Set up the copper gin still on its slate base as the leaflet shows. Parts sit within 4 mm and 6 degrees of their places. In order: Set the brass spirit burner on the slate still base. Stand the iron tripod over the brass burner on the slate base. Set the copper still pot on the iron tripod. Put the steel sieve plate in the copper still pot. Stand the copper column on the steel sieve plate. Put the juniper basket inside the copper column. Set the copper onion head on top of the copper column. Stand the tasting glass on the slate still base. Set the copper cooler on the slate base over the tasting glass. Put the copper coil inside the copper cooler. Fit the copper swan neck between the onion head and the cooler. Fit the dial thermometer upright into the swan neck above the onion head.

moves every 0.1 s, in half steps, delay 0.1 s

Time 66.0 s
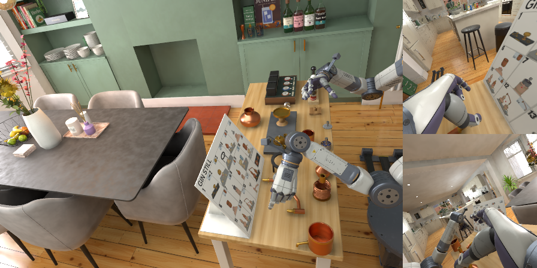C536 R591658497501522403407463491096t515488623i521606624m504606625r487607622l472604602e678705565 L520699407465593510529500596040t515491624i515415625m506457574r490460566l479461559e610699401

B500523500
B501513500
hold
hold
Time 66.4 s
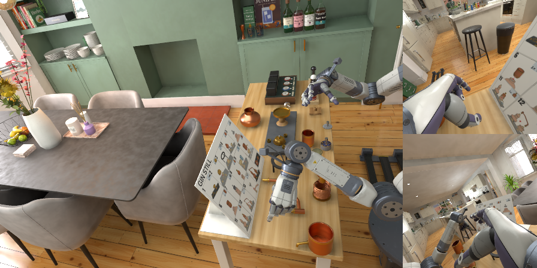C536 R588658486501523403407463491096t515488623i521606624m504606625r487607622l472604602e675705555 L517699397465593511529500596040t515491624i515415625m506457574r490460566l479461559e607699391

hold
hold
hold
hold
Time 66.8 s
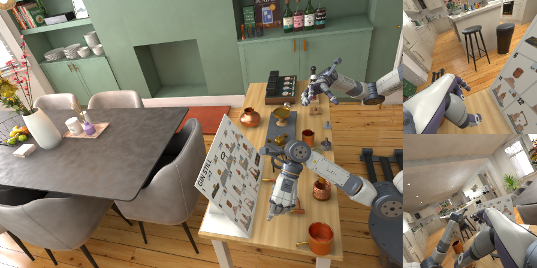C536 R589658487501522403407463491096t515488623i521606624m504606625r487607622l472604602e675705555 L517699398465593510529500596040t515491624i515415625m506457574r490460566l479461559e607699391

hold
hold
Rm500497500
Ri498500500m500480498r500487501l500497502
Ri496500500m501453483r500460494l502476507
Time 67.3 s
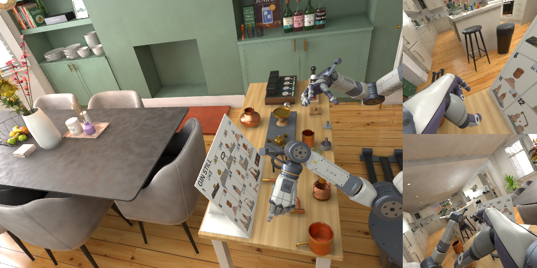C536 R588658487501522403407463491096t515488623i521606624m504604625r487606622l472604602e675705555 L517699397465593510528500596040t515491624i515415625m506457574r490460566l479461559e607699391

Ri495500500m502445459r502440468l506444494
Rm502463455r503451451l507440465
Ri498500500m501486469r503478455l504465454
Rl501493468
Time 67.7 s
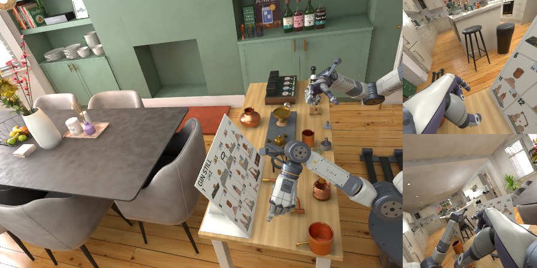C536 R588658487501522403407463491072t515488623i516604624m506545581r490541582l479539583e675705555 L517699397465593510528500596040t515491624i515415625m506457574r490460566l479461559e607699391

Rl500501487
Rt500502501i500498501r500500497l501501495 Lt500498500i500502500
R492496498504498502500t500512501i500489501 L502500506498506501500t500488500i500512500
R479492497512496507500i500488501 L505498511497512502500
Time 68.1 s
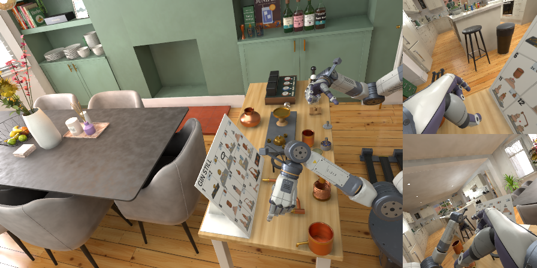C536 R588658487501523403408463491070t515489623i515604624m506543575r490540566l479539561e675705555 L517699398465593510529500596038t515490624i515417625m506457574r490460566l479461559e607699391

R471494495518494512500t500513501i500487500 L508498519492522503500t500490500i500512500
R468504495524492515500i500488500 L510496527489530505500t500492500i500506500
R471514492529490519500t500506499i500487500 L513496532487534506500t500498500i500505500
R474522493532490520500t500509499i500488500 L516496535489536505500t500497500
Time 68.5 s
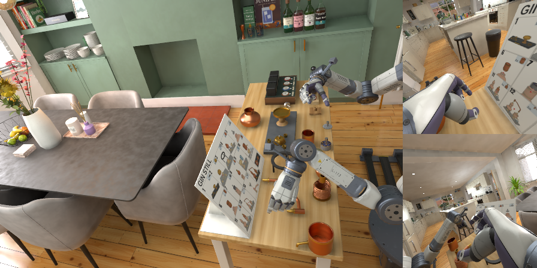C536 R583658486503536407412457480046t515504625i515585625m506543575r490540566l479539560e667701555 L518698402464593510545507589018t515476625i515430626m506457574r490460566l479461559e609701389

R475528495532488520500t500510500i500488500 L515498538489536505500t500498499i500504499
R475530495532488520500t500510500i500488500 L515498538487538506500t500499500i500501500
R474532493532490520500t500510500i500495500 L516498540487536506500t500496499i500505499
R474532493532490520500t500509500i500495500 L516500540489536505500t500490498i501511498m500500498r500500498l500500498
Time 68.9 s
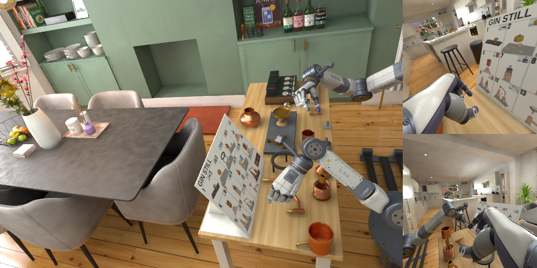C536 R577665485504557418421452463026t515515625i516570625m506543575r490540566l479539560e659696555 L522698410464592511566517574015t515475624i515433625m506457574r490460566l479461559e613705385

R474534493532490520500t500507500i500499500 L513500535489538505500t499500500i500499500m500500499r500500499l500500499e515504469
R474532493530490521500t501511498i501485497m500501498r500500499l500500498 L510500522487538506500m500500501r500500501l500500501e514500460
R475532490530488521500t500504500i499499500m500501500r499500500l500500499 L508500516487538506500t500505501e513500458
R476534492532488520500t501514496i502487496m500500499r500500499l500500499 L507502515489536505500r500500501l500500501e514500462
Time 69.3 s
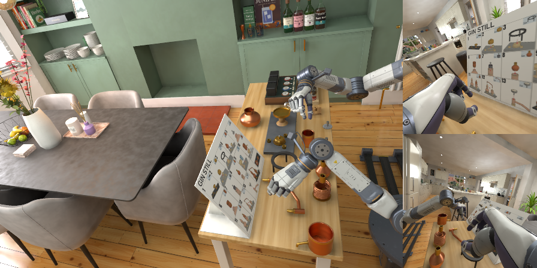C536 R572672484500574433431451446011t516527624i516562624m506544573r490540565l479539559e653692554 L524698416463592513582526552012t515473624i516434625m506457574r490460566l479461559e616706379

R474534493532490520500t499499501i499506501m500500501r500500501l500500501 L505500516489536505500e513496461
R474532493532490520500 L505500516487536506500
R477532491532490520500 L507500515487538506500
R478532493532490520500 L507500515490538507500
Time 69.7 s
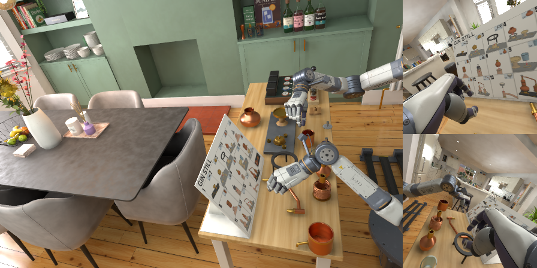C536 R566680483494587451443457430012t515528624i515566625m506544574r490540566l479539560e648688552 L526698419463592514591533527014t515474624i516433625m506457574r490460566l479461560e619705371

R478530493530488521500t500499500 L506502517489536505500
R481526493530488521500 L506502517489536505500
R483526492529490519500 L508502519487536506500
R483526492531490518500 L506502517487538506500
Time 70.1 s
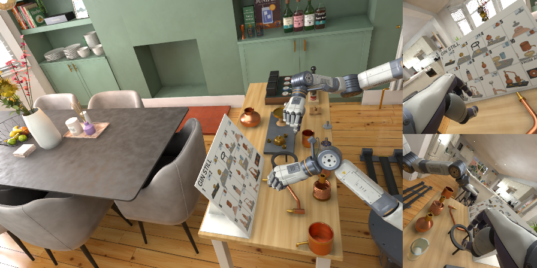C536 R562686483484594470455466417014t515527625i515567625m506544574r490540566l479539560e644685551 L527698423463592516593537499014t515474624i516433625m506457574r490460566l479461560e620703364

R473538491528490518500 L508502519489538505500
R460552490526490519500 L508502519489536505500
R457558490525492517500 L508502519489536505500
R460552490525492517500 L508502519487536506500
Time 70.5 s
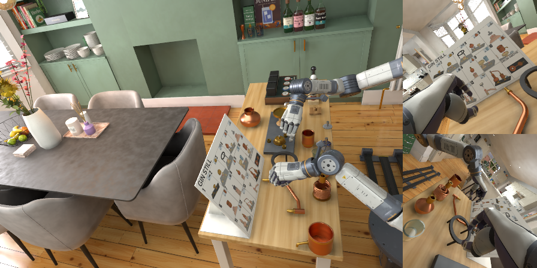C536 R555695481473596488465478409014t515527625i515567625m506544574r490540566l479539560e640683548 L529699427464592517587540472014t515474624i516433625m506457574r490460566l479461560e620698357

R468542492521492515500 L509502521487538506500
R477532494517494511500 L509502521489538505500
R486518497509498506500 L508502519489536505500
R494508499504500502500 L506504517489536505500
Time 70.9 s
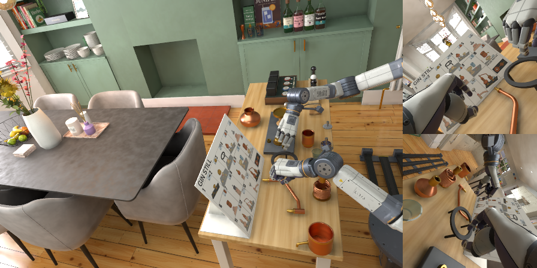C536 R548703480465594500471489405014t515527625i515567625m506544574r490540566l479539560e637683544 L530699431465592518574539446014t515474624i516433625m506457574r490460566l479461560e618693352

L506502517488538508500
L506502517487538506500
L506502517489536505500
L505502516489536505500
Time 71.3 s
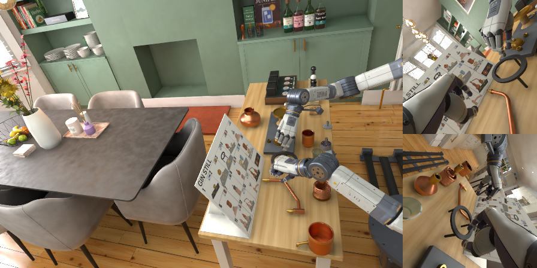C536 R548704480465594501470490405014t515527625i515567625m506544574r490540566l479539560e637683543 L532700435466592519555536425014t515474624i516433625m506457574r490460566l479461560e615687349

L505504516487536506500
L505502516487536506500
L508502519489536505500
L508502519489534505500
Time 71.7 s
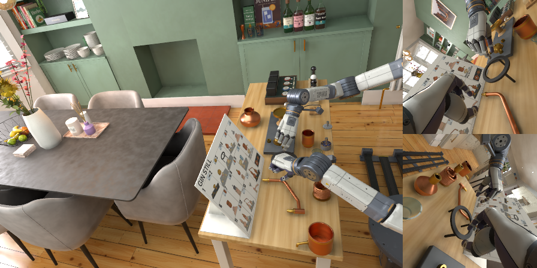C536 R548704480465594501470490405014t515527625i515567625m506544574r490540566l479539560e637683543 L533700438467592520533531411014t515474624i516433625m506457574r490460566l479461560e612683350

L510506527489534505500
L512506533489532505500
L515506538489530505500
L514506536489530505500
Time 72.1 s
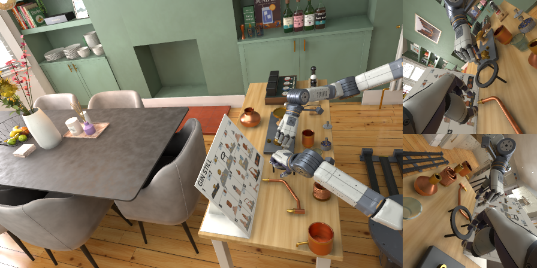C536 R548704480465594501470490405014t515527625i515567625m506544574r490540566l479539560e637683543 L536701444468593520510524403014t515474624i516433625m506457574r490460566l479461560e607682355

L513506535491530504500
L512506533491530504500
L512508530489528505500
L513506532489530505500
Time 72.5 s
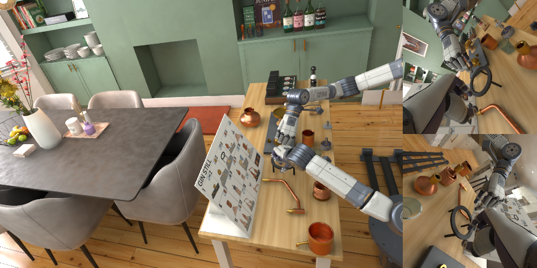C536 R548704480465594501470490405014t515527625i515567625m506544574r490540566l479539560e637683543 L538702451469593520488517402014t515474624i516433625m506457574r490460566l479461560e603682361

L510504527491526504500
L508504519494520502500
L505502511496510501500
hold
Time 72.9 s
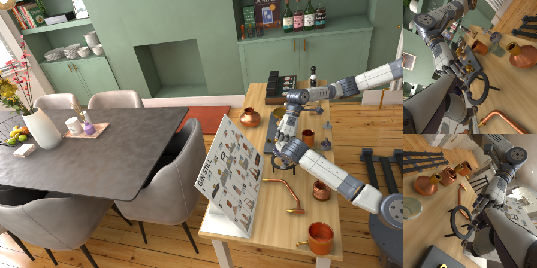C536 R548704480465594501470490405014t515527625i515567625m506544574r490540566l479539560e637683543 L541704456470593520471511405014t515474624i516433625m506457574r490460566l479461560e599681367

hold
hold
R502516499 L502518499502500499500
R503532498500498500500 L503534498503500501500
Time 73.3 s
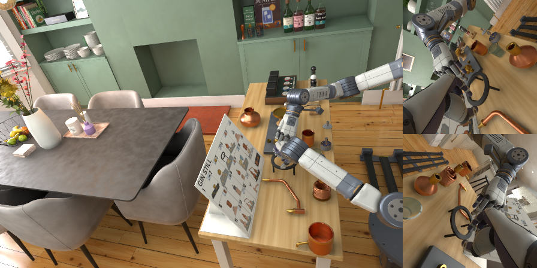C536 R548704480465594501470490405014t515527625i515567625m506544574r490540566l479539560e637683543 L541704456470594519471510405014t515474624i516433625m506457574r490460566l479461560e599681368

R502540499 L502542499
R500534500 L499534498
R500522500 L500522500
hold
